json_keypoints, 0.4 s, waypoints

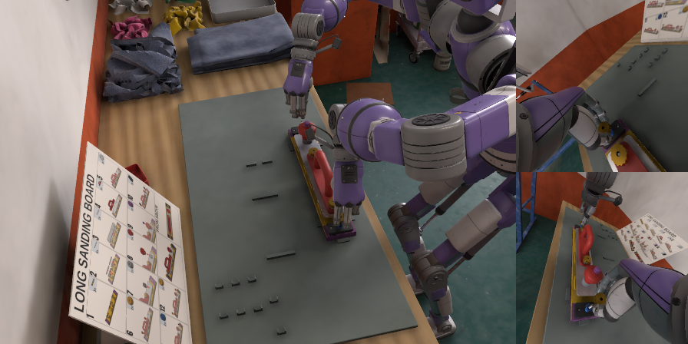R 425 -186 99, 0 0 -100, 54 84 0, 18, tips 15 30 124, 24 63 125, 6 63 125, -10 42 56. L 431 180 69, 0 1 -100, -22 -98 -1, 17, tips 16 -29 124, 24 -61 125, 7 -62 125, -11 -43 55. Base. Camera 695 855 915, -9 -71 -70, -98 19 -7
{"right": {"points": [425.6, -186.9, 219.3, 415.1, -202.2, 99.3, 435.4, -170.5, 99.4], "thumb": [15.5, 30.4, 123.7], "index": [23.7, 62.9, 124.9], "middle": [6.3, 63.1, 124.6], "ring": [-9.9, 42.2, 56.2]}, "left": {"points": [430.4, 179.1, 189.4, 426.5, 161.8, 69.2, 434.8, 198.2, 69.5], "thumb": [15.6, -29.3, 124.1], "index": [24.4, -61.4, 125.4], "middle": [6.5, -61.8, 125.1], "ring": [-10.8, -43.0, 55.3]}, "base": [0.0, 0.0, 0.000]}

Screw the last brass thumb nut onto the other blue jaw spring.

{"right": {"points": [426.1, -186.2, 197.2, 419.8, -196.3, 77.3, 432.1, -177.1, 77.1], "thumb": [16.4, 44.7, 118.7], "index": [22.6, 55.9, 122.8], "middle": [6.0, 56.2, 121.8], "ring": [-9.9, 41.4, 56.5]}, "left": {"points": [431.0, 178.8, 189.4, 428.8, 168.9, 69.3, 433.7, 190.5, 69.5], "thumb": [16.7, -44.9, 119.0], "index": [22.7, -53.4, 122.9], "middle": [6.3, -53.6, 122.0], "ring": [-10.8, -42.6, 55.6]}, "base": [0.1, 0.0, 0.000]}
